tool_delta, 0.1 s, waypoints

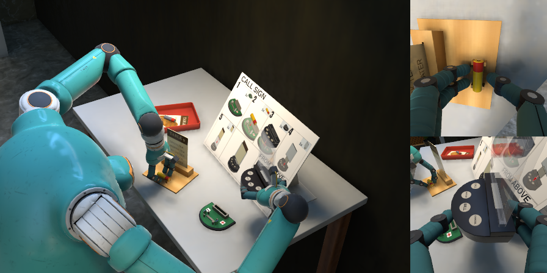R 170 978 1039, -24 49 83, 96 0 28, 71, tips 0 -44 145, 12 44 147, -12 45 147. L -121 1108 1232, 11 98 14, -61 18 -78, 23, tips 0 20 145, 12 -20 147, -12 -20 147. Base. Camera 1134, 1 61 79, 100 -2 0

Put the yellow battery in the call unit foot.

R500500499500501499486t500534492i500473496m500473496 L500500500499499499495t500496500i500505500m500506500 B500500500
